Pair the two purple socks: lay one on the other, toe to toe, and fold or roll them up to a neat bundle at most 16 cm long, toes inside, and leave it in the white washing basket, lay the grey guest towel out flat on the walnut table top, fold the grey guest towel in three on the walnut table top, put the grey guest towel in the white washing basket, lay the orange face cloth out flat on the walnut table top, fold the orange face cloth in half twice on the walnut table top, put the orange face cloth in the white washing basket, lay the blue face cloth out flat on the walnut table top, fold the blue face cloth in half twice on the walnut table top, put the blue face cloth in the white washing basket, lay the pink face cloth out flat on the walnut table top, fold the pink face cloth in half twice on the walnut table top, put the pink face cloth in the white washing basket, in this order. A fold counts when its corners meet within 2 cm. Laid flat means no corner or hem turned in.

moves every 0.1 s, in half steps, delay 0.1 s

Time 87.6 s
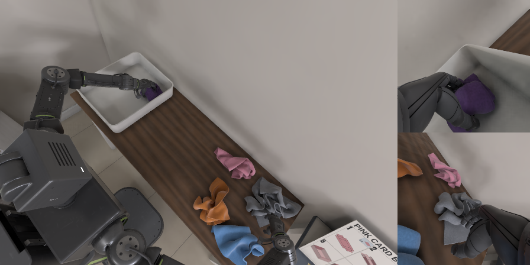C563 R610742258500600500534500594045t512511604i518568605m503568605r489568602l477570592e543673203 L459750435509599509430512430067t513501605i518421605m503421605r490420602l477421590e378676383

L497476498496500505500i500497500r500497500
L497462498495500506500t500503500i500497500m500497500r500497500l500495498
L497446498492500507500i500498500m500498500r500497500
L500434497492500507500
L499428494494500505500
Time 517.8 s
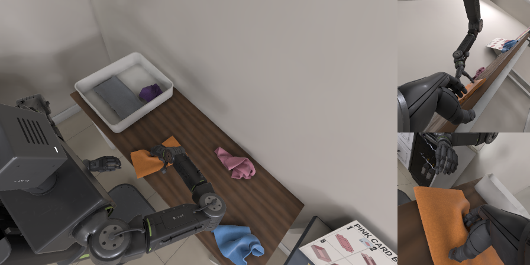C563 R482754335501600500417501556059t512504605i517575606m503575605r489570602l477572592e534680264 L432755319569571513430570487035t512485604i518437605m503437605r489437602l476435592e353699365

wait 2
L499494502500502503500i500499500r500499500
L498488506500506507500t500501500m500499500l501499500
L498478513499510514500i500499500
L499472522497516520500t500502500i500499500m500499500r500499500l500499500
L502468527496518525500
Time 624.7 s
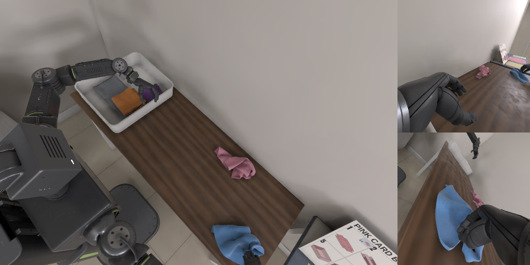C563 R586747224517595526472480594000t512537602i518545605m503547604r490542602l476544592e523675191 L467710392523567430404503472045t513489605i518433605m504432605r489431602l477430592e367685387

Rt501497503i500498501m500497501r500496500l501496500
Rt501498503
R497496500t501500502i500495500m500497501
Rt501504500i500494498m500496500
Rt501505499i499496499m500499500r500503500l500503500
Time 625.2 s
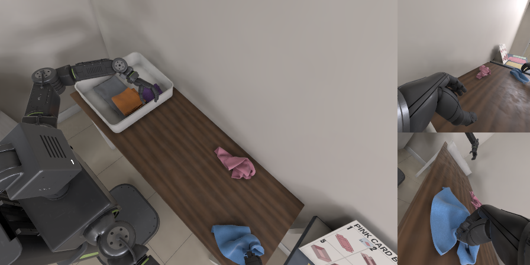C563 R586745225517595526472479594000t512535605i518541605m503543605r490538602l477540592e523674191 L467710392523567430404503472045t513489605i518433605m504432605r489431602l477430592e367685387

Rt501506498m500498499
Rr500503500
Rt502508497i500497499m500498499
Rt502509497i500495498m500497499
Rt502510497
hold
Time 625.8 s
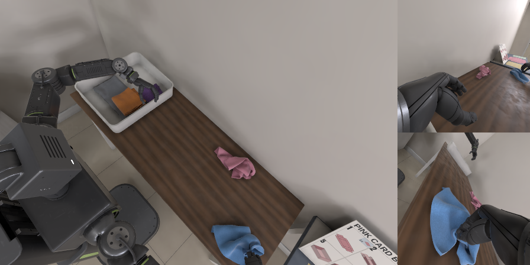C563 R586745225517595526472479594000t511536604i518541605m503542605r490542602l477543592e523674191 L467710392523567430404503472045t513489605i518433605m504432605r489431602l477430592e367685387

Rt502506498i499498499m501499499
Rt502503499i499500500m501499500
Rt502506498i500499499
Rt502509497i500497499m500498499
Ri500497499
hold
Rt502509497
Ri499496499
hold
Rt502509497
Rt503511497i500494498m500497499
Rt503511496
Rt502507498i500495499m500498499
Rt502503499i499497499
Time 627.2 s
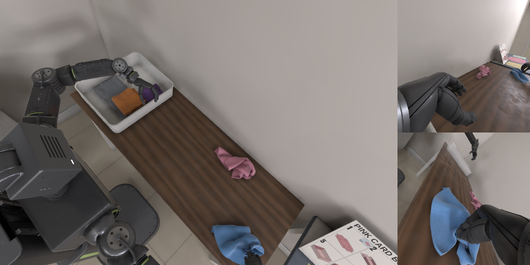C563 R586745225517595526472479594000t511536605i518542605m503542605r490542602l477543592e523674191 L467710392523567430404503472045t513489605i518433605m504432605r489431602l477430592e367685387

Rt501502499i499498499m500499499
Rt502504499i499498499
Rt502506498i500497499m500498499
Rt502508497i500497499
Rt502507498i500498499
Rt502507498
hold
Rt502504499i499499500m501499500
hold
Rt502506498
hold
Rt502507498i500497499m500498499
Rt502507498i500496499
hold
Rt502506498
hold
Rt502506498
Rt502507498
hold
hold
Rt502506498
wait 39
R498500496i499496499l500501500
R500500493497500500500t501503499i499498499m500499499r500501500
R501500488493498502500t501495500i500505500m500506500r500507500l500504500
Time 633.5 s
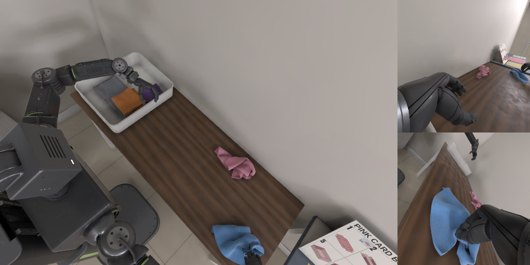C563 R586745224517595526472479594000t511536605i518542606m504542606r490542602l477544592e523674191 L467710392523567430404503472045t513489605i518433605m504432605r489431602l477430592e367685387

R502500484490498503500t501499500i500505501m500501500r500502500l500502500
R503500480490498503500t502494500i500506500m500506500r500506500l499506500
R503502480489498502500t501499500i500504500m500501500r500501500l500502500
R504504481490498503500t501494500i500507499m500506500r500506500l500505500
R502506484492498501500t500499500i500503500m500501500r500501500l500502500
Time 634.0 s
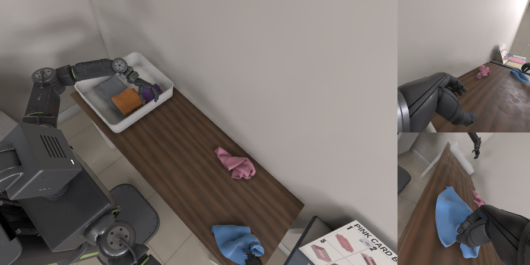C563 R587746220515597519470486594004t512531605i517547605m504548605r489549602l477550592e524675192 L467710392523567430404503472045t513489605i518433605m504432605r489431602l477430592e367685387

R502508487492498501500t500494500i500507500m500506500r500506500l500506500
R501508488t500498500i500502500m500502500r500502500l500502500
R502508491494500501500t500493500i500506500m500507500r500506500l500507500
R499510494t500489500i500510500m500510500r500509500l500509500
R500510497497500500500r500509500l500509500
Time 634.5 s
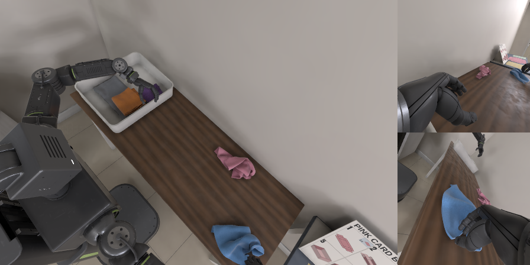C563 R588748217514598515470490595022t512522605i517557605m503557605r489557602l477559592e526676194 L467710392523567430404503472045t513489605i518433605m504432605r489431602l477430592e367685387

R498512499
R499516502
R498520503
R496522505
R497522508
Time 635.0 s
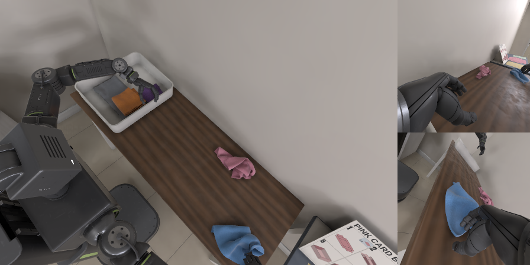C563 R588752218513598514470490595033t512516605i517562605m503562605r489562602l477564592e527678197 L467710392523567430404503472045t513489605i518433605m504432605r489431602l477430592e367685387

R496518505
R499512504
R498508503
hold
Rt501501500
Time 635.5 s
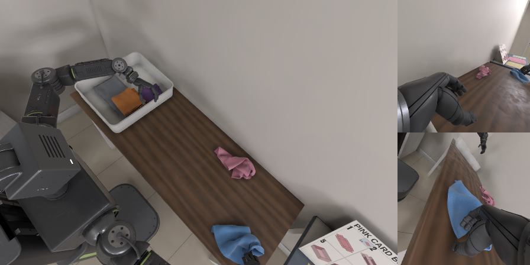C563 R587754219514598514470491595034t512515605i517562605m503562605r489562602l477564592e528679198 L467710392523567430404503472045t513489605i518433605m504432605r489431602l477430592e367685387

hold
hold
R498506499505500496500t502502500
R498506499512500491500
R496506499519502484500i501500500
R494506498524502481500t501502500i500499500m500499500r500499500l500499500
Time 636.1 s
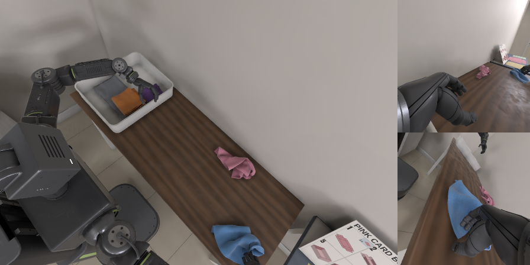C563 R588754218517597517470489595034t512516604i517562605m503562605r489562602l477564592e526678196 L467710392523567430404503472045t513489605i518433605m504432605r489431602l477430592e367685387

R496506499522502487500t501505500i500497500m500498500r500494500l500494500
R496506502521502496500t501510499i500495499m500497499
R499506504517502500500t502515498i500493499m500496499r500495500
R498506506516502502500t503510498i500495499r500497500l500497500
R495504506513502502500t503509498i500494499m500496499r500497500l500497500
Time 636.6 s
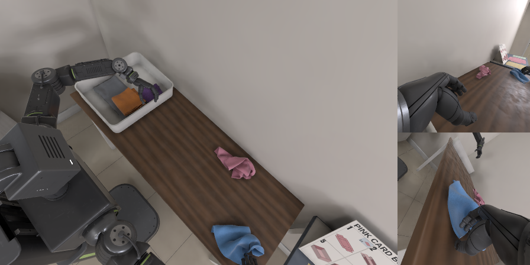C563 R587755219524592531471476593016t511528602i518555604m503558605r489556602l476557592e526680196 L468710392523567430404503472045t513489605i518433605m504432605r489431602l477430592e367685387

R494502505t502507498i500495499m500495499r500496500l500496500
R495500504506502502500
R498500503t501502500r500497500l500497500
R498500503502500501500t500496502i500500501m500500501r500497500
Rt500494503i500502501l501498500
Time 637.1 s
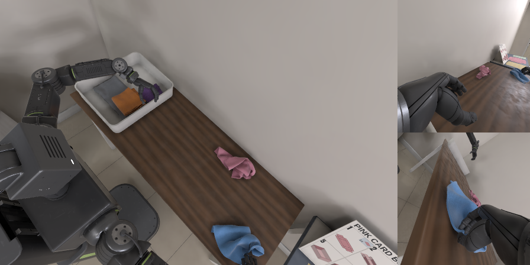C563 R587755220523591535472472592005t513534601i518551604m504553604r489551602l476553592e526681196 L467710392523567430404503472045t513489605i518433605m504432605r489431602l477430592e367685387

Ri500502501m500500501r500498500l501498500
Ri500501501m500499501r500498500l500498500
Rm500498500
Rt500496501i500499500l500499500
Rt500495502m500499500r500501500l500501500
R499500502500500503500t500494502i500501500r500503500l500503500
Rt500498501i500498500r500499500l500499500
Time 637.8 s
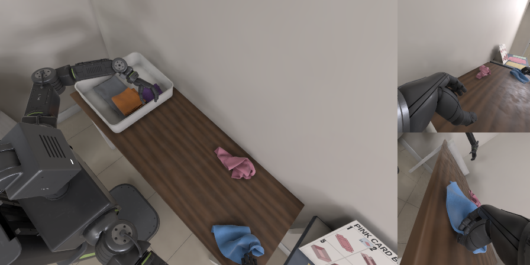C563 R587755220523591535472472592007t513533602i518552605m503552605r489549602l477551592e526681196 L467710392523567430404503472045t513489605i518433605m504432605r489431602l477430592e367685387

R499500504501500506500t500503499i500496499m500498499l500497500
R499502504500500507500t501509497i500493498m500496499r500497500
R498500506501498508500i500494498
R496498505500498507500t501505499i500496499l500499500
R496498505500498507500t501506498i499495499m500498499r500499500
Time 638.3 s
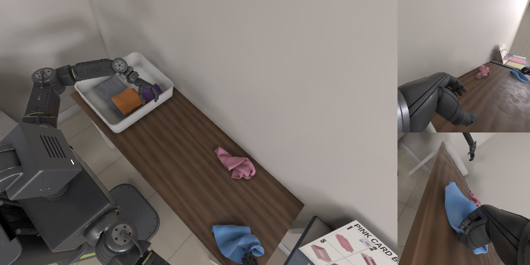C563 R587755221518592536473470591002t513535602i518549604m503549605r489547602l477548592e528682198 L467710392523567430404503472045t513489605i518433605m504432605r489431602l477430592e367685387

R496498505501500506500l500499500
Rt500502500i500497499m500499500r500498500l500498500
R499500502500500503500t500501500
hold
hold
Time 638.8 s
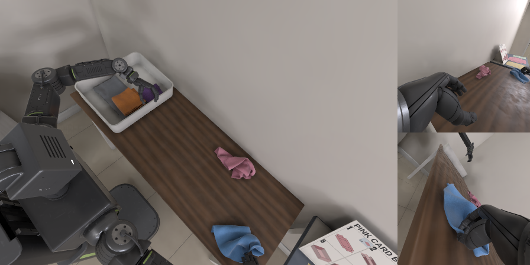C563 R586755222515592536474469591002t513535603i518549605m503549605r489545602l476546592e528683200 L467710392523567430404503472045t513489605i518433605m504432605r489431602l477430592e367685387

Rt500503499i500496499
Rt500505499i499495499m500498500
Rt501507497i499494498m500498499
Rt501509497i499493498m500497499r500499500l500499500
Rt501510496i500492497
Rm500497499
Rr500499500
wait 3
R497494500 L498494499
R497482500e500482500 L498482499e502484501
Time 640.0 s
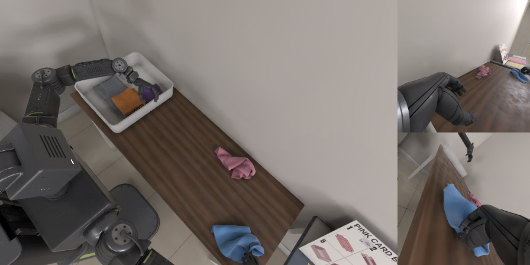C563 R586755222514592536474469591000t513535603i518548605m503547605r489543602l476545592e528683199 L467710392523567430404503472045t513489605i518433605m504432605r489431602l477430592e367685387

R497464500t501508497i499493498e498464499 L498464499e502468501
R498446499t501503499i500496499m500499500e498450496 L496446499e502454501
R498446499t501502500i500497499e498450496 L496446499e501454498
R497448500l500499500e498452496 L497450500e501454498
R497452500e500456500 L497454500e503456500
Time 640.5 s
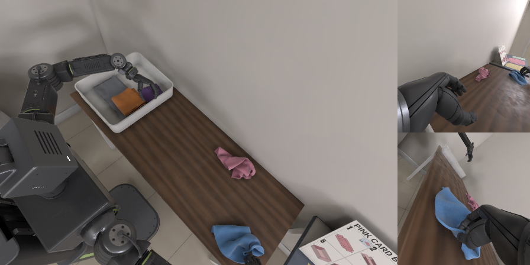C563 R586745222515592535474469591000t512534603i518548605m503547605r489543602l476545592e528673198 L467700392523567430404503472045t513489605i518433605m504432605r489431602l477430592e367676388

R497452500r500499500e500454500 L497454500e503456500
R497458500e502458504 L497460500e503458500
R497470500e504470511 L498472499e503464500
hold
hold
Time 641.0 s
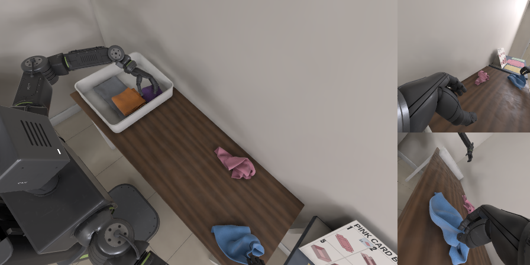C563 R586738222514592536474469591000t512534604i518547605m503547605r489542602l476544592e528666199 L467693392523567430404503472045t513489605i518433605m504432605r489431602l477430592e367667387

hold
hold
hold
R496486505 L496500499498500499500
R496472512 L497504500496500499500
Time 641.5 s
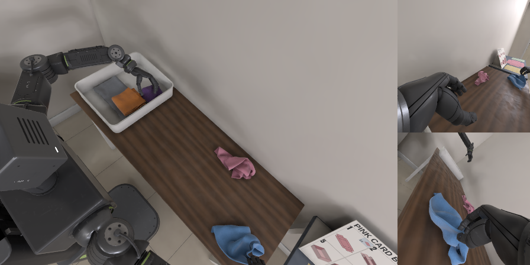C563 R586737222514592536474469591000t512534604i518547605m503547605r489542602l476544592e528665199 L468693392523567429404503472045t513489605i518433605m504432605r489431602l477430592e367668387

R493448522500498503500 L498508503491498498500
R490428533 L498512503490498497500
R487414543502496504500t501504498i499496499 L498514503488498496500
R487408548502496504500t501506498m500498499 L498516503487498498500
R484408551502496507500t501507497i499495498 L499516502487496498500
